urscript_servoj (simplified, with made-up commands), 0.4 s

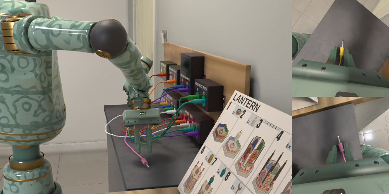R joints 99 45 -126 114 -141 99 -48, 399 -313 49, 1 -42 -91, -100 -4 0, 23. L joints 96 35 -121 94 -127 102 -38, 440 280 50, -17 40 -90, 92 38 0, 23. Torso joints 374. Base. Camera 230 -1344 442, 16 96 -21, 99 -17 0
right: servoj([1.7250, 0.7937, -2.1904, 1.9900, -2.4673, 1.7326, -0.8457])
right: rq_move(202)
left: servoj([1.6820, 0.6027, -2.1118, 1.6461, -2.2088, 1.7871, -0.6689])
left: rq_move(202)
set_torso([0.374])
set_base([0.000, 0.000, 0.0000])

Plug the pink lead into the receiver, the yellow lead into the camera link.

right: servoj([1.7031, 0.7808, -2.1985, 1.9864, -2.4902, 1.7088, -0.8475])
left: servoj([1.6576, 0.5785, -2.1078, 1.6035, -2.2212, 1.7689, -0.6522])
left: rq_move(197)
set_base([0.000, 0.000, 0.0003])
